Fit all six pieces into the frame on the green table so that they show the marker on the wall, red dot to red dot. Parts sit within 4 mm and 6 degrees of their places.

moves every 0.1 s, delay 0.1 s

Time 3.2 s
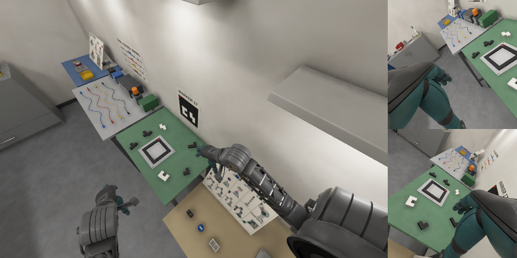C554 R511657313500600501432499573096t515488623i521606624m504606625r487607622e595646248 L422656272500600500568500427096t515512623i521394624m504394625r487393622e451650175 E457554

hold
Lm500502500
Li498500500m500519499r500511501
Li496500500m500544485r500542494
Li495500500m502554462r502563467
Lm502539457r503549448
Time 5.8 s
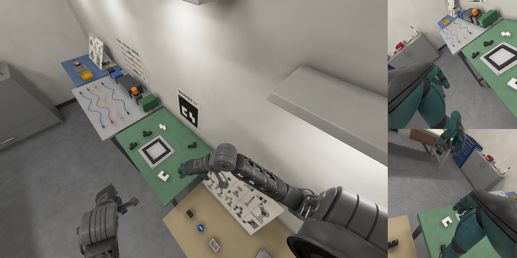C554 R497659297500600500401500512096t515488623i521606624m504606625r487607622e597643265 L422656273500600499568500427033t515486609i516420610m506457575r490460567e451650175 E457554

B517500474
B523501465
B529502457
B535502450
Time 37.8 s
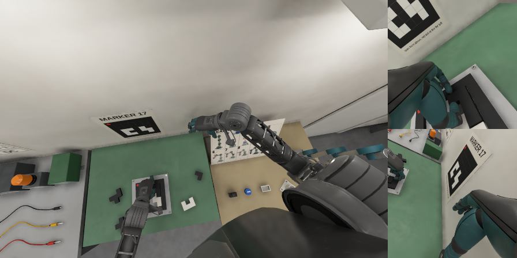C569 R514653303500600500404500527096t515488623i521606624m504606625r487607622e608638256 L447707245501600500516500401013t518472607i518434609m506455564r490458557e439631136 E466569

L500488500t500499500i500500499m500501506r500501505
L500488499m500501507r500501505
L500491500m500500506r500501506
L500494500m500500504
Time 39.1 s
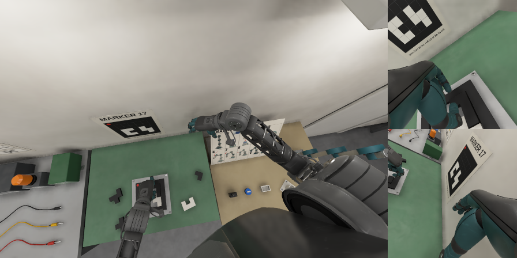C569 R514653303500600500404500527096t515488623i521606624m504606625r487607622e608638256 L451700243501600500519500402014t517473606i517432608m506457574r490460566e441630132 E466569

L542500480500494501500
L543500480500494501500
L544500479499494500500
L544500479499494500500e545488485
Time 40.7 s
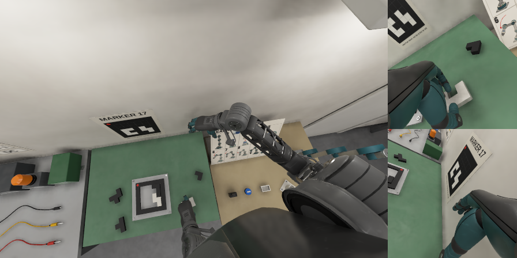C569 R514653303500600500404500527096t515488623i521606624m504606625r487607622e608638256 L496706221500600500539500408014t517473606i517432608m506457574r490460566e487620117 E466569

L499507500
L499510500
L499509501
L499505501
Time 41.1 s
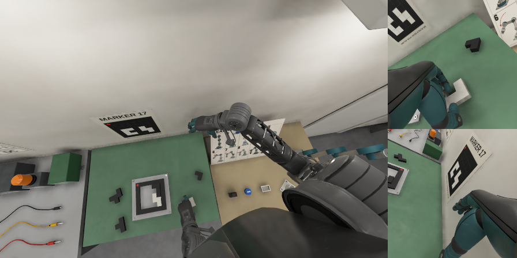C569 R514653303500600500404500527096t515488623i521606624m504606625r487607622e608638256 L496709221500600500539500408014t517473606i517432608m506457574r490460566e487621118 E466569

L500503500
hold
hold
hold
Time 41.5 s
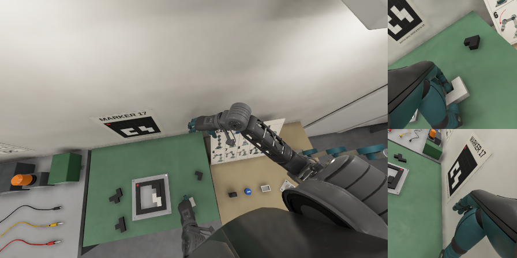C569 R514653303500600500404500527096t515488623i521606624m504606625r487607622e608638256 L496710221500600500539500408014t517473606i517432608m506457574r490460566e487622119 E466569

Lt501495500i501505500
hold
Lt500496500i500505500
Lt500501500i500501500
Lt500500499i501502499m500500499r500500499
Lt500498499i501504498m500500497r500500497
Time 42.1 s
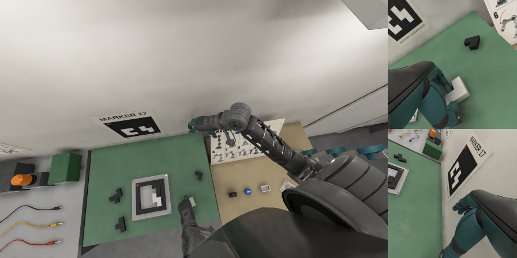C569 R514653303500600500404500527096t515488623i521606624m504606625r487607622e608638256 L496710221500600500539500408009t518471607i518436608m506457574r490460566e487622119 E466569

L500498500t500497499
L500493500t500496499i500505499m500500497r500500497
L500487500m500500497r500500497
L500482500t500496498m500500497
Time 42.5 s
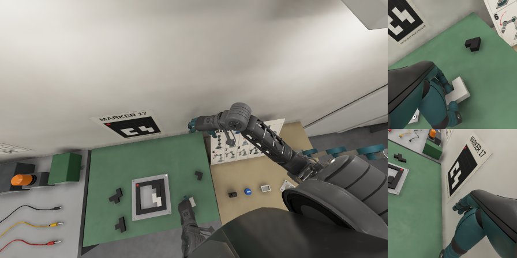C569 R514653303500600500404500527096t515488623i521606624m504606625r487607622e608638256 L496708221500600500539500408008t518470606i518438608m506457570r490460562e487621118 E466569

L500481500i501505498m500500497r500500497
L500485499m500500497
L500491499m500500497r500499497
L500496500
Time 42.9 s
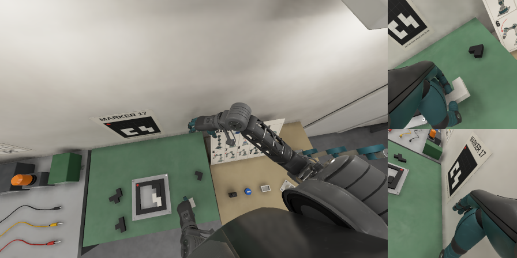C569 R514653303500600500404500527096t515488623i521606624m504606625r487607622e608638256 L496701221500600500539500408008t518470606i518437608m506457566r490459559e487619116 E466569

Lm500499498
Lr500499499
hold
L498499500500501500500
L496497501500504500500
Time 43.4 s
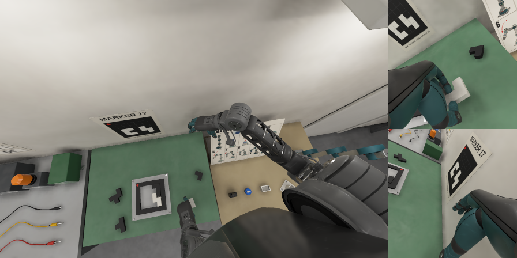C569 R514653303500600500404500527096t515488623i521606624m504606625r487607622e608638256 L496701221500600500539500408008t518470606i518437608m506456564r490458557e487618116 E466569

L488496501500510500500
L478496502500519500500
L467497503500527500500e412509505
L461498504500533499500
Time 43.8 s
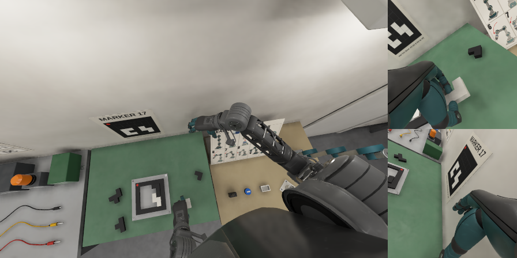C569 R514653303500600500404500527096t515488623i521606624m504606625r487607622e608638256 L489699222500600500519500402008t518470606i518437608m506456564r490458557e474620115 E466569

L460500504500535499500
L462500504500534499500
L464501503500532499500
L466501502500528499500
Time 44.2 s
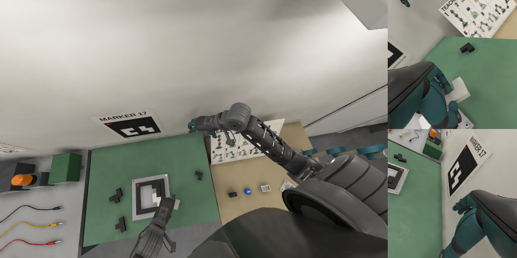C569 R514653303500600500404500527096t515488623i521606624m504606625r487607622e608638256 L472699224500600500469500405008t518469606i518437608m506456564r490458557e430617125 E466569

L469501502499526499500
L471501502499525499500
L470501503500524499500
L470501502500524499500
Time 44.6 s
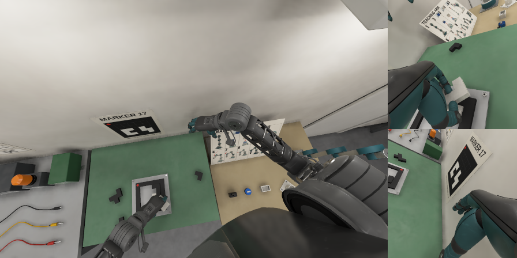C569 R514653303500600500404500527096t515488623i521606624m504606625r487607622e608638256 L458699225500600499435499424008t518469606i518437608m506456564r490458557e407605139 E466569

L471500503500524499500
L469501504500527499500
L464502504500532499500
L467504504501530499500
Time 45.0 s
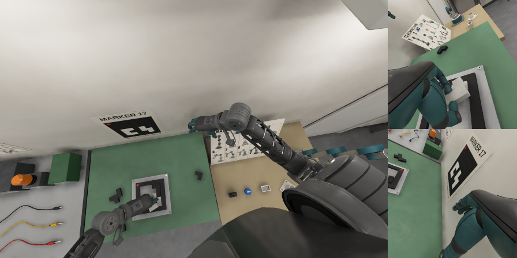C569 R514653303500600500404500527096t515488623i521606624m504606625r487607622e608638256 L444699226500600499411500454008t518469606i518437608m506456564r490458557e400600148 E466569

L475507504501523499500
L485509502500514500500
L494508501
L499506500
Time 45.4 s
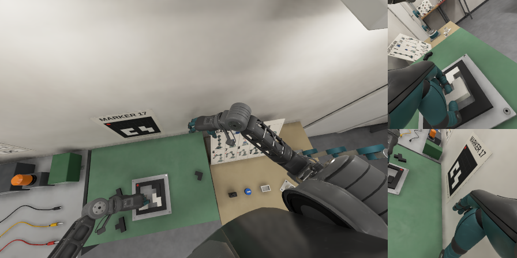C569 R514653303500600500404500527096t515488623i521606624m504606625r487607622e608638256 L434702227501600500402501481008t518469606i518437609m506456564r490458557e399604154 E466569

hold
hold
hold
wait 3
L500501500t501497499i501506497
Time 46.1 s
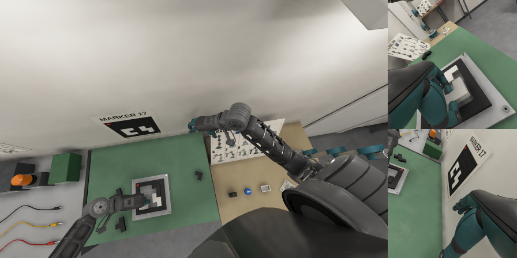C569 R514653303500600500404500527096t515488623i521606624m504606625r487607622e608638256 L434703227501600499402501481008t518469606i518437609m506456564r490458557e399605155 E466569

L499503500500500499500
L499504500
L499504500
L500504500
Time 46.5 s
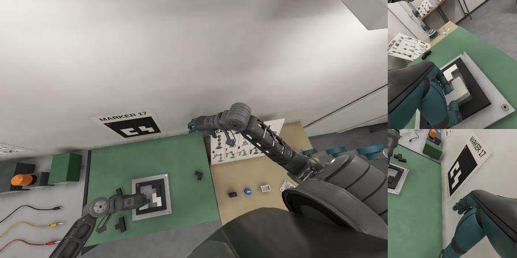C569 R514653303500600500404500527096t515488623i521606624m504606625r487607622e608638256 L434704227502600499402502481008t518470607i518438608m506456564r490458557e400605155 E466569

L500503500
L500503500
L500504500
L501504499
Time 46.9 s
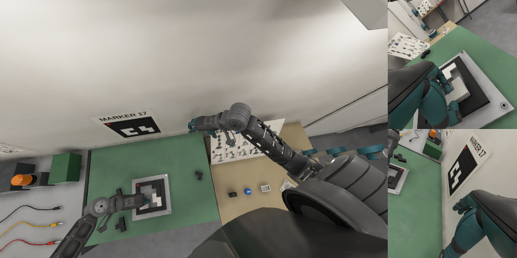C569 R514653303500600500404500527096t515488623i521606624m504606625r487607622e608638256 L434706227502600499402502481008t518470607i518438608m506456564r490458557e400606156 E466569

L500502499
L499501499
hold
hold
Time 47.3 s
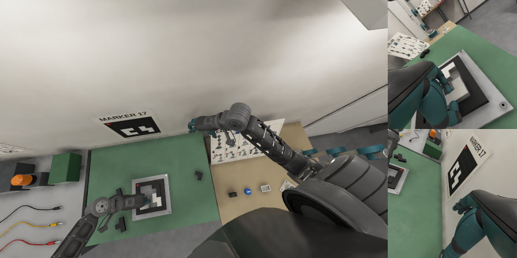C569 R514653303500600500404500527096t515488623i521606624m504606625r487607622e608638256 L434707227502600499402502481008t518470607i518438608m506456564r490458557e400607156 E466569

hold
Lt500498499i501503498
Lt501500500i500501500
Lt500502500i500498500
Lt500503500i500497500
hold
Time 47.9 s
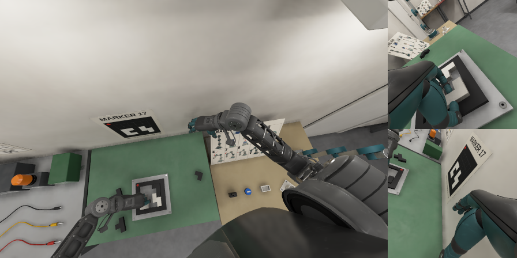C569 R514653303500600500404500527096t515488623i521606624m504606625r487607622e608638256 L434707227502600499402502481010t518471607i518436609m506456564r490458557e400607156 E466569

Lt500501500m500500501r500500501
L500499500t499499500m500501505r500501505
L500496500t499499500m500500506r500502506
L500492500m500500506r500502506
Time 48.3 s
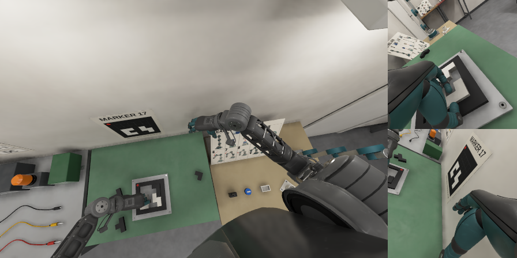C569 R514653303500600500404500527096t515488623i521606624m504606625r487607622e608638256 L434707227502600499402502481012t518472607i518434608m506456567r490459560e400607156 E466569

L500488500m500500505r500501504
L500488500r500500503
L500490500m500500502
L500494500m500500501
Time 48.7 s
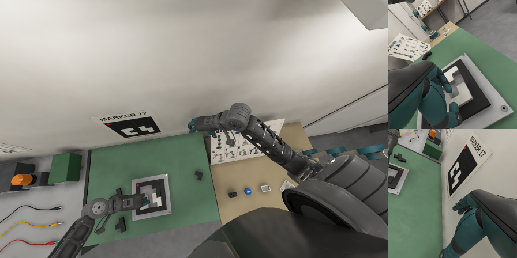C569 R514653303500600500404500527096t515488623i521606624m504606625r487607622e608638256 L434702227502600500402502481011t518472607i518434608m506456573r490460565e399604154 E466569

Lm500500501
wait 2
L497499497t499510500i498489499
L492498492500499500500t497512501i498487499
L484498483500496501500t498510501
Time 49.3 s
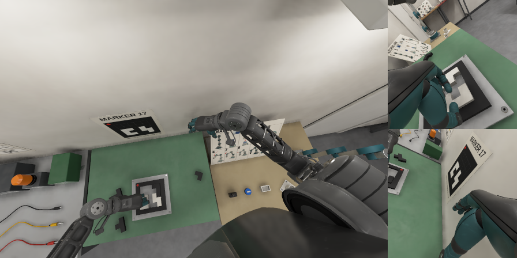C569 R514653303500600500404500527096t515488623i521606624m504606625r487607622e608638256 L433701226502600500402502481015t517474607i518431608m506456574r490460566e399603154 E466569

L477499474500494501500t499505500
L470500468500493501500
L467500465500493501500
L468501466500493501500
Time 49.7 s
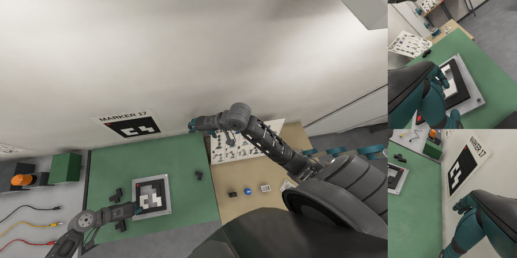C569 R514653303500600500404500527096t515488623i521606624m504606625r487607622e608638256 L424700216500600500403500474030t515484607i516421607m506456574r490460566e398596146 E466569

L470504468500493501500
L477507476500494501500
L485510484
L493510492500499500500
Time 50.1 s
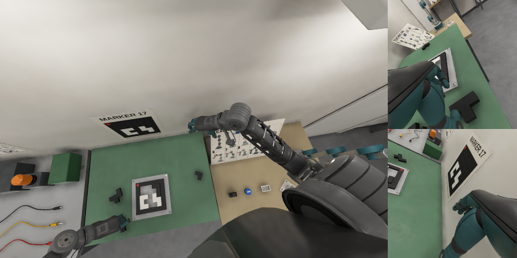C569 R514653303500600500404500527096t515488623i521606624m504606625r487607622e608638256 L411701203499600500407499464031t515484607i516421607m506456574r490460566e398588140 E466569

L498508498500499500500
L500505500
hold
hold
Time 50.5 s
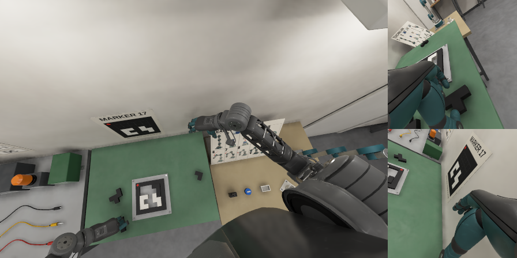C569 R514653303500600500404500527096t515488623i521606624m504606625r487607622e608638256 L409705201499600500407499463031t515484607i516421607m506456574r490460566e399590140 E466569

hold
L500501500
L499503500
L499507500
L500509500
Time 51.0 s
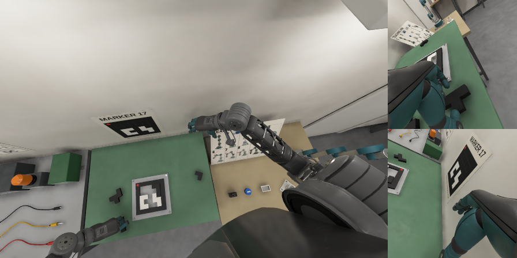C569 R514653303500600500404500527096t515488623i521606624m504606625r487607622e608638256 L409706201499600500407499463031t515484607i516421607m506456574r490460566e399590140 E466569

L500508499
L500505500
hold
hold
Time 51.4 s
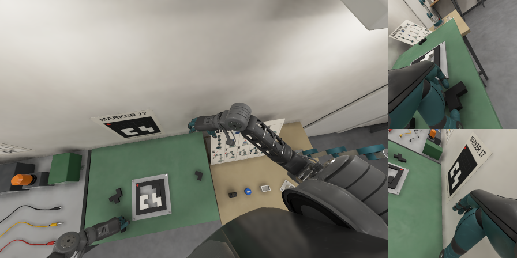C569 R514653303500600500404500527096t515488623i521606624m504606625r487607622e608638256 L409709201499600500407499463031t515484607i516421607m506456574r490460566e399593141 E466569

hold
Lt501496499i501505500
hold
Lt501495499i500505500
Lt500499500i500501500
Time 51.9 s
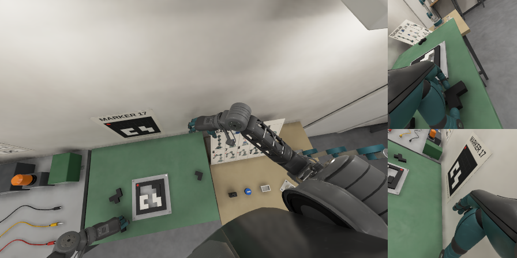C569 R514653303500600500404500527096t515488623i521606624m504606625r487607622e608638256 L409709201499600500407499463026t516481606i517425607m506456574r490460566e399593141 E466569

Lt500497500i500502499m500500498r500500499
Li500503499m500500497r500500497
Lt500496499i500504499m500500497
L500496500m500500497r500500497
L500491500m500500497r500500497
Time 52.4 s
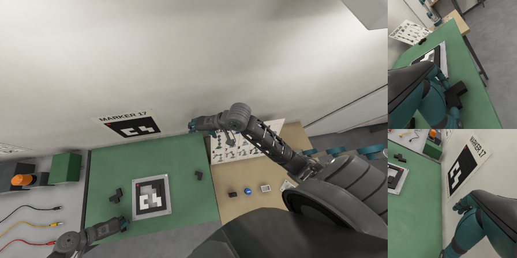C569 R514653303500600500404500527096t515488623i521606624m504606625r487607622e608638256 L409709201499600500407499463024t516480606i516426607m506456571r490460563e399593141 E466569

L500484499i501504499m500500497
L500480500m500500497r500500497
L500483500m500500497
L500488500
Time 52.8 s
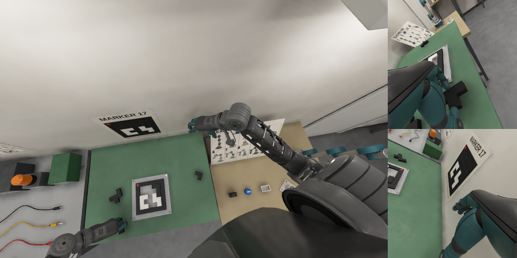C569 R514653303500600500404500527096t515488623i521606624m504606625r487607622e608638256 L409703201499600500407499463024t516480606i517426607m506456567r490460560e399588139 E466569

L500494500m500500497r500499498
hold
hold
Lt501495499i500505499m500499499r500499499
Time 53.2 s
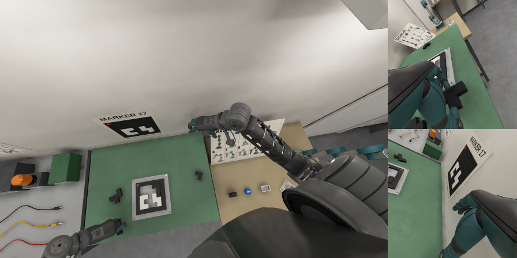C569 R514653303500600500404500527096t515488623i521606624m504606625r487607622e608638256 L409699201499600500407499463024t516480606i517426607m506456564r490459557e398585138 E466569

L500500501
L502499503500504500500
L506498508500510500500
L514497516500520500500
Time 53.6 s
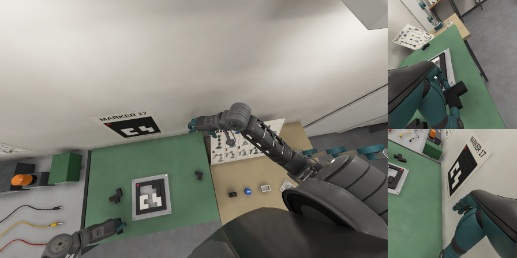C569 R514653303500600500404500527096t515488623i521606624m504606625r487607622e608638256 L409699202499600500406499467024t516480606i516426607m506455563r490458556e398586138 E466569

L521497524499529500500
L525499531499537501500e498532533
L527500534499542501500
L528499536499543501500
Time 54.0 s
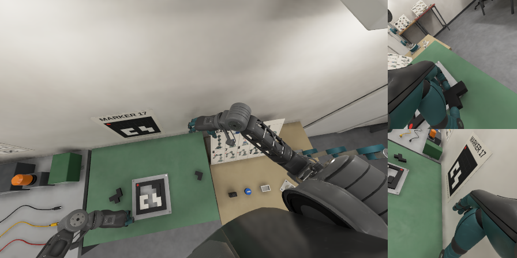C569 R514653303500600500404500527096t515488623i521606624m504606625r487607622e608638256 L419699213498600500401498514024t517480606i516426607m506455563r490458556e398596147 E466569

L529499535498543501500
L529499535498544501500
L530500535499543500500
L529501534499542500500
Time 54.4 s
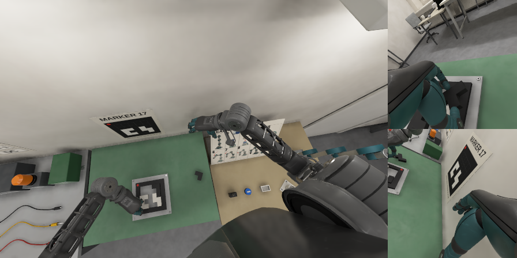C569 R514653303500600500404500527096t515488623i521606624m504606625r487607622e608638256 L431699228497600499430499571024t517480606i516426607m506455563r490458556e400611169 E466569

L527502531498540500500e516514557
L522505525498532500500
L515509518499522501500
L508510508500511500500
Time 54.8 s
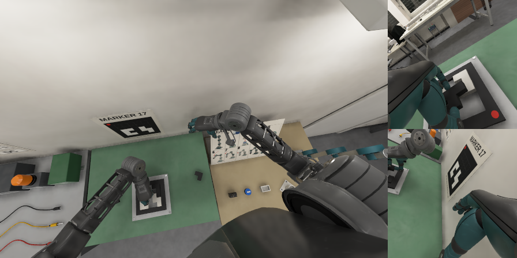C569 R514653303500600500404500527096t515488623i521606624m504606625r487607622e608638256 L442700240497600498476501597024t517480606i516426607m506455563r490458556e407617192 E466569

L503508503500504500500
L500505500
hold
hold
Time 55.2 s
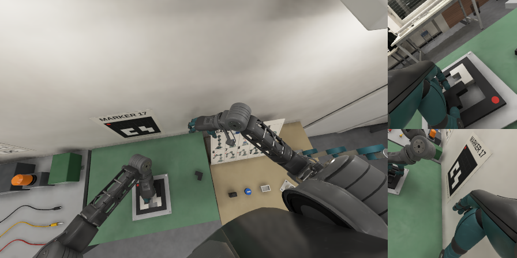C569 R514653303500600500404500527096t515488623i521606624m504606625r487607622e608638256 L443703242497600498483501599024t517480606i516426607m506455563r490458556e410619197 E466569

hold
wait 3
L500501500500501500500
L500503501500502500500
L500504501500503500500
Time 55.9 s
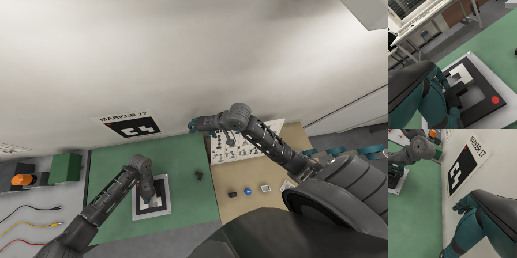C569 R514653303500600500404500527096t515488623i521606624m504606625r487607622e608638256 L443704241497600498484501599024t517480606i516426607m506455563r490458556e410619197 E466569

L500504500
L500504500500500500500
L501503499
L501503500t499495499r500499500
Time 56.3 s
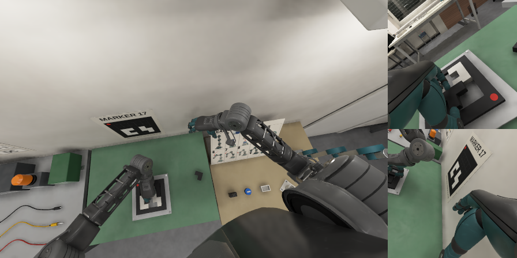C569 R514653303500600500404500527096t515488623i521606624m504606625r487607622e608638256 L443706242497600498485501599024t517480606i516426607m506455563r490458556e411620197 E466569

L500504500
L500504500
L501503500
L501502501500499500500
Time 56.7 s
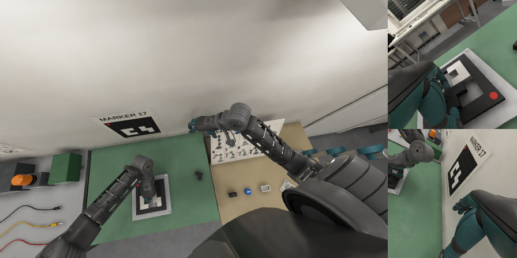C569 R514653303500600500404500527096t515488623i521606624m504606625r487607622e608638256 L443707242497600498485501599024t516480607i516426607m506455563r490457556e411620198 E466569

hold
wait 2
Lt500498499i500502499
Lt499500500i500501500
Lt499502500i500498500
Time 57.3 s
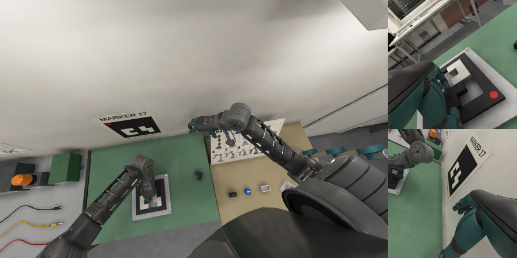C569 R514653303500600500404500527096t515488623i521606624m504606625r487607622e608638256 L443707242497600498484501599025t516480607i516426608m506455563r490457556e412621198 E466569

Lt499503500i500497500
hold
Lt501502500m500501503r500501503
L500499500m500501507r500502506
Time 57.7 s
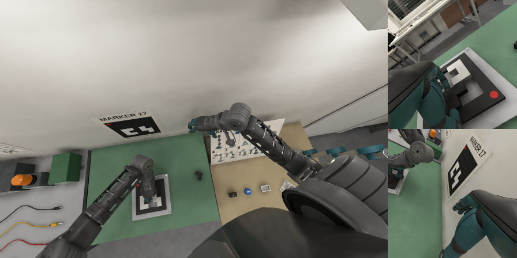C569 R514653303500600500404500527096t515488623i521606624m504606625r487607622e608638256 L443707242497600498484501599029t515483607i516423608m506455563r490457557e412621198 E466569

L500496500t501500500m500502507r500502507
L500492500m500500506r500501505
L500488500m500500504r500501503
L500487500m500499503r500500502
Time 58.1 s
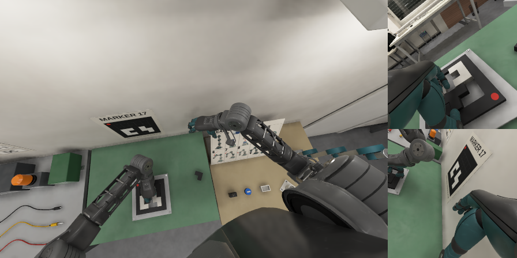C569 R514653303500600500404500527096t515488623i521606624m504606625r487607622e608638256 L444705242497600498484501599028t516483607i516423608m506457571r490459564e411620198 E466569

L500490500m500500502
L500495499r500500501
L500498499
hold
